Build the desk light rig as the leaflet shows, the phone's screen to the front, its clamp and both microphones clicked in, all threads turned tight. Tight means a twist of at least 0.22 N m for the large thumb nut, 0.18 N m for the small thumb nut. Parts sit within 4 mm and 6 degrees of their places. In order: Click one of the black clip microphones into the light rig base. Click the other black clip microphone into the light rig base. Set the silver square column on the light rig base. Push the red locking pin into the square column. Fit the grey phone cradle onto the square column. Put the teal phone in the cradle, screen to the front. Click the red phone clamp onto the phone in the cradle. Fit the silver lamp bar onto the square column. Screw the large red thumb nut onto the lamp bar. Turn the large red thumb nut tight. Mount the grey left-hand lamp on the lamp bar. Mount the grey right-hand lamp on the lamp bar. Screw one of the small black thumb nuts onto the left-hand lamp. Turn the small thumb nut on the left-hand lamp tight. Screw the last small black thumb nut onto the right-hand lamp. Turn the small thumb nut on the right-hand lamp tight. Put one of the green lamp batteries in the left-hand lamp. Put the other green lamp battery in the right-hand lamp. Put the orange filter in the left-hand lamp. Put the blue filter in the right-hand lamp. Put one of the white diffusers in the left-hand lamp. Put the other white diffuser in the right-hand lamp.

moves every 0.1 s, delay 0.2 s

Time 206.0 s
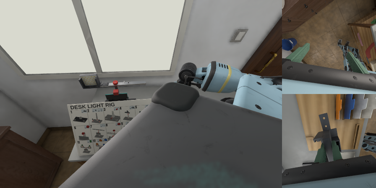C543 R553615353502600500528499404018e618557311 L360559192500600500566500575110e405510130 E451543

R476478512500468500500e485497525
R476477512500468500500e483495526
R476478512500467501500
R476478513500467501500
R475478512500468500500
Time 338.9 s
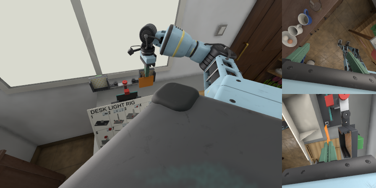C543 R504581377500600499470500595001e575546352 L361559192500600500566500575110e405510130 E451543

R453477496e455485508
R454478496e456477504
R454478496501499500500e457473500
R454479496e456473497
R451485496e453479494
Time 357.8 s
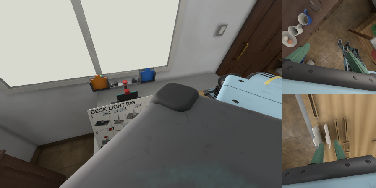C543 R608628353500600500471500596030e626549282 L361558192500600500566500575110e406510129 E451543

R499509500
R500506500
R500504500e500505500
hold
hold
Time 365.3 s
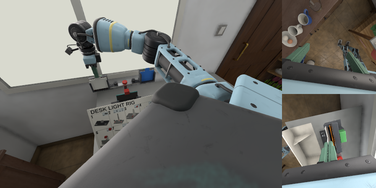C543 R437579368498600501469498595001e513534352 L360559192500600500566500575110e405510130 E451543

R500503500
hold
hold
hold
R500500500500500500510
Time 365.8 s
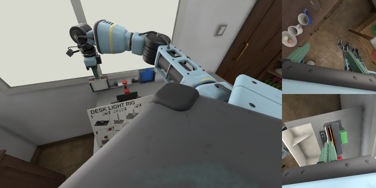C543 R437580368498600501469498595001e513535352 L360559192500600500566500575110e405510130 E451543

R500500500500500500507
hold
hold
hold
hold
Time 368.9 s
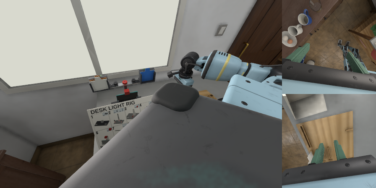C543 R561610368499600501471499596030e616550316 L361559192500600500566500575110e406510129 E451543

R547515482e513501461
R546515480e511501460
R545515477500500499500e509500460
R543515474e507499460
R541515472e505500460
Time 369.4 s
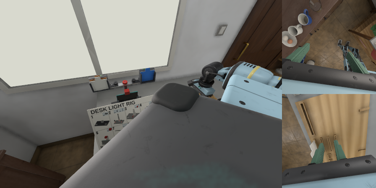C543 R588618359499600500472500596030e624551294 L361558192500600500566500575110e406510129 E451543

R538514472e503492465
R530511477e501483476
R522508483e500480486
R513505489e500484493
R508503493e500489497
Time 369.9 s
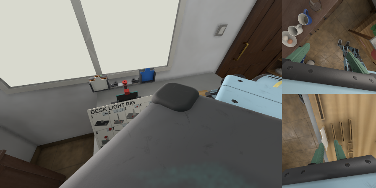C543 R607626346500600500472500596030e627548275 L361558192500600500566500575110e405510129 E451543

R504501497
hold
R500500500
hold
R500502500
R500510500e500496506
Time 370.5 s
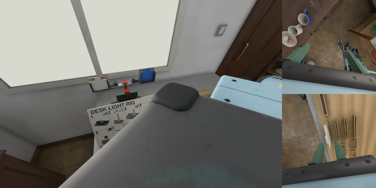C543 R610627343500600500472500596030e627543273 L361559192500600500566500575110e405510129 E451543

R500518499500501501500e500493511
R500518499e499494511
R500513500e499496509
R500509500e499496508
R500507500e500495507
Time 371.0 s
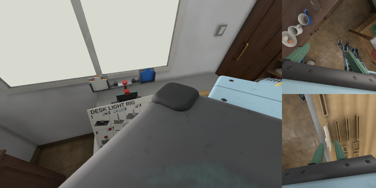C543 R610633343499600500472500596030e626541277 L361558192500600500566500575110e405510129 E451543

hold
hold
hold
R500500500500500500470
hold
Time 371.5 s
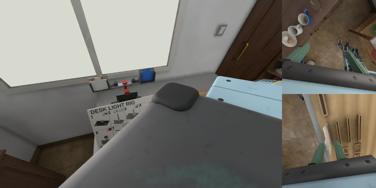C543 R610636343499600500473500596030e626539280 L361559192500600500566500575110e405510129 E451543

hold
hold
hold
hold
hold
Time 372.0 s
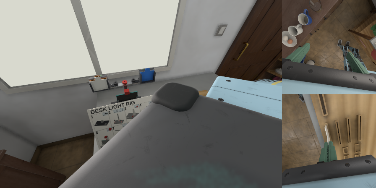C543 R610636343499600500473500596001e626539280 L361559192500600500566500575110e405510129 E451543

hold
R498482501e498484499
R494464505e497476498
R483462515e497483506
R472467525e497491518
R466471529e496495525
R464472528500499500500e496497527
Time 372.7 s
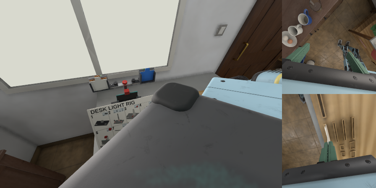C543 R607624346499600500473500596001e625532281 L361559192500600500566500575110e405510130 E451543

R463472525e495497527
R462472522e494498528
R460472521e493500529
R459471520e492502530
R460472518e490503531
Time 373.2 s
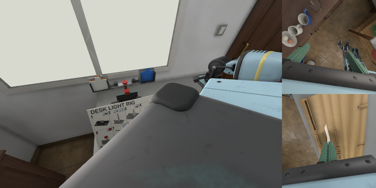C543 R587608360499600500472500596001e622530295 L361559192500600500566500575110e405510129 E451543

R459472517500500500500e488504532
R458472517e485506535
R458472517e483509536
R458472517
R458472516
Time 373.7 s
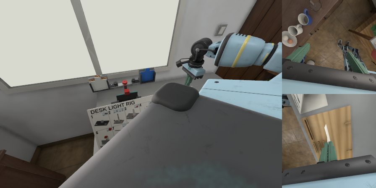C543 R564592370500600500471500596001e616532313 L361559192500600500566500575110e405510130 E451543

R458472516500499500500
R458472517
R459472517
R461474516
R470481511e466512527
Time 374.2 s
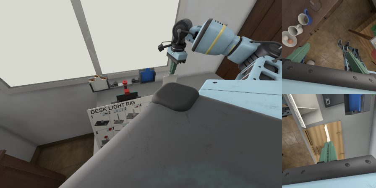C543 R540576379499600500471500596001e601540334 L361558192500600500566500575110e405510129 E451543

R481488507e479500515
R487490505e486493509
R488491505e488493507
R487492505e487492507
R486491506e488491506
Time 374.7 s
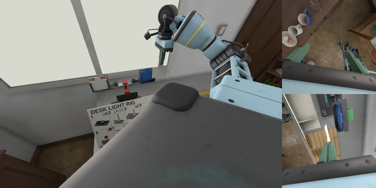C543 R526566384499600500471500596001e585544347 L361558192500600500566500575110e405510129 E451543

R479486509e480486509
R469481512e468481513
R472486511501500499500e472484510
R483499506
R493507503
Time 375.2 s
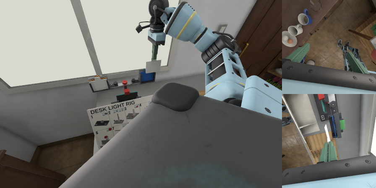C543 R515559388499600499471500596001e574537352 L361558192500600500566500575110e405510129 E451543

R498508501
R500506500
hold
hold
hold
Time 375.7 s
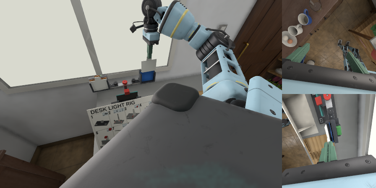C543 R510560390500600500471500596001e571536353 L361558192500600500566500575110e405510129 E451543

R500505500501500501500
R499510500501501502500
R499509500501501502500
R500506500
R500505500
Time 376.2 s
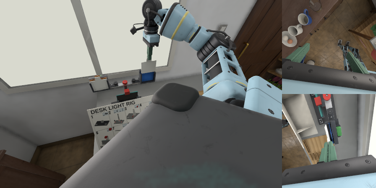C543 R510563390499600501471499596001e572537353 L361558192500600500566500575110e406510129 E451543

R500504500
R500502500
R500501500
hold
hold
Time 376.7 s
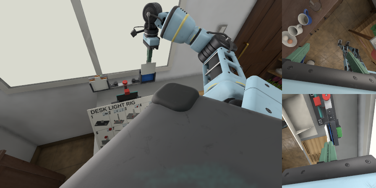C543 R510565390498600502471498596001e573538352 L361558192500600500566500575110e406510129 E451543

R500509500
R500518499501500500500
R500521499502500500500
R500520499
R500517500501500501500
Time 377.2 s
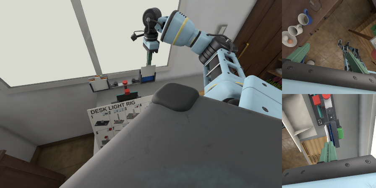C543 R510570390498600503471497596001e574539352 L361558192500600500566500575110e406510129 E451543

R500513500
R500509499
R500508500
R500507500
R500506500
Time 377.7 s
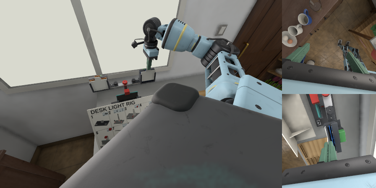C543 R510578390498600504472495596001e577542351 L361558192500600500566500575110e406510129 E451543

hold
R500501500
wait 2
R500500500500500500510
R500500500500500500507
hold
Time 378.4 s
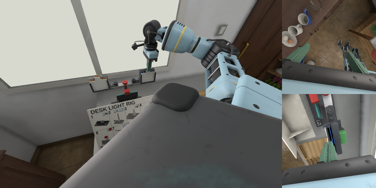C543 R510580390498600504472495596001e577542351 L361558192500600500566500575110e406510129 E451543

hold
hold
hold
hold
hold
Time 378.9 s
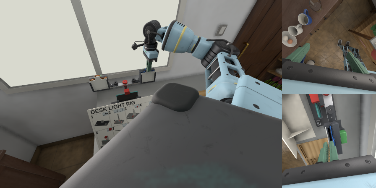C543 R510580390498600504472495596006e577542351 L361558192500600500566500575110e406510129 E451543

hold
R493489498
R484481495
R470490490499499499500
R459506486e470493510
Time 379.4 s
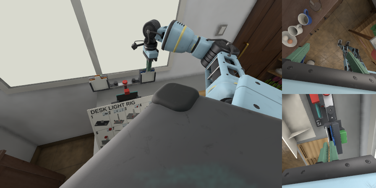C543 R509578389497600504472495596006e576542351 L361558192500600500566500575110e405510129 E451543

R456519486498499499500
R458525487
R462530487499499499500
R466529488499499499500
R473524491
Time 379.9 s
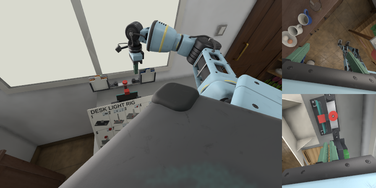C543 R488583383499600502470498595006e561540356 L361559192500600500566500575110e405510130 E451543

R481517494
R488511496499500501500
R492507497
R496503499
R499501500
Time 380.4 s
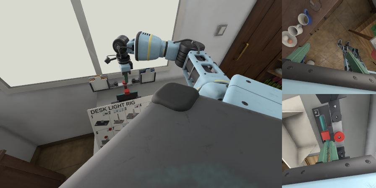C543 R475594378500600500470500595006e550543358 L361559192500600500566500575110e405510129 E451543

hold
hold
R500510500
R500519501501500500500
R501518502
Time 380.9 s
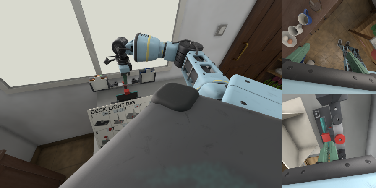C543 R474595378500600500469500595006e549544358 L361559192500600500566500575110e405510129 E451543

R500512502
R500507503
R499502503
R498500504
R498500504
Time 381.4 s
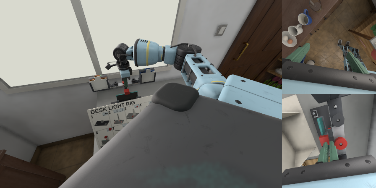C543 R474603379500600500469500595006e549547358 L361559192500600500566500575110e405510129 E451543

hold
hold
hold
R500500500
R500500499
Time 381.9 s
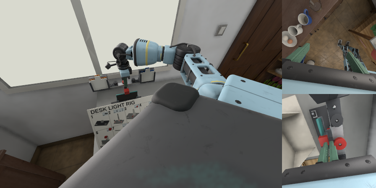C543 R473603380500600500469500595006e548547359 L361559192500600500566500575110e405510130 E451543

R501500499
R501500498
hold
R500500498
R500500498
R501497498
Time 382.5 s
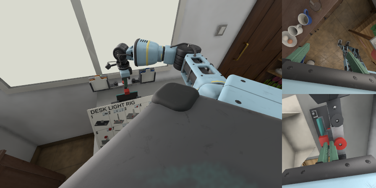C543 R473603379500600501469499595006e548547358 L361559192500600500566500575110e405510129 E451543

R501484497
R502471494
R504469485e506486499
R507472476500500499540
R508475470500500499540
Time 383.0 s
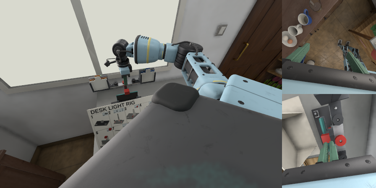C543 R474596377500600501469499595006e549544358 L361558192500600500566500575110e405510129 E451543

R508477468499500500540
R509478468499500500540
R509479470499500500540
R506482476500500500540
R504487482500500500540
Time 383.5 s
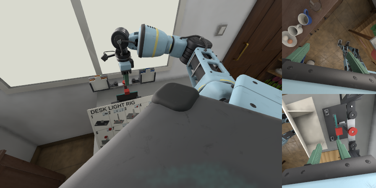C543 R479582361500600501469499595051e555539357 L361559192500600500566500575110e405510129 E451543

R503492487499500500530
R502495492
R501497497
R500499499
hold
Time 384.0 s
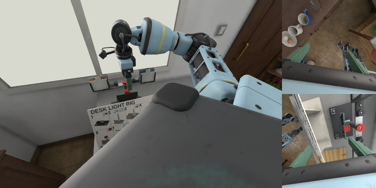C543 R481575352500600500469500595110e557537357 L361559192500600500566500575110e405510129 E451543

hold
hold
hold
hold
hold
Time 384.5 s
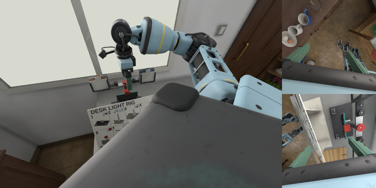C543 R481575352500600500469500595110e557537357 L361559192500600500566500575110e405510129 E451543

hold
hold
hold
hold
hold
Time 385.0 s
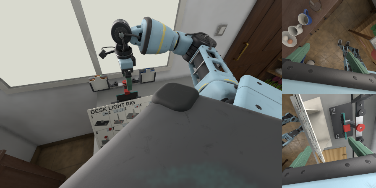C543 R481575352500600500469500595110e557537357 L361558192500600500566500575110e405510129 E451543

done
